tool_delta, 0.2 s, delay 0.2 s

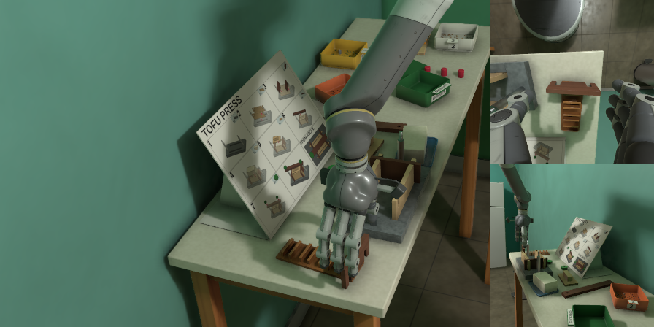R 110 921 1072, 0 100 0, -51 0 -86, 140, tips 0 -83 176, 30 80 178, 0 80 178, -30 81 178. Base. Camera 1015, -7 55 83, 99 12 0

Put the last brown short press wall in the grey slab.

R500500503500500500499t500501501i500500500m500500500r500500500 B500500500
